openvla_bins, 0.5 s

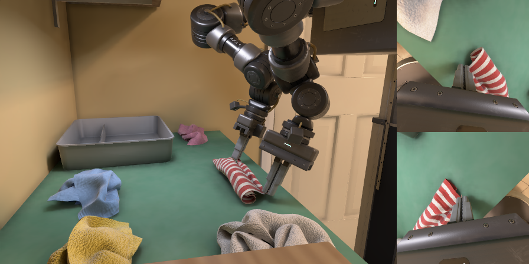R 116 70 870, -38 91 15, 51 8 86, 3. L 160 126 639, -38 91 14, -77 -40 50, 2. Base. Camera 301, 0 -97 -24

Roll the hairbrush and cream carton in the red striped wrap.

127 130 128 128 127 130 15 127 131 128 128 128 129 12 128 128 128
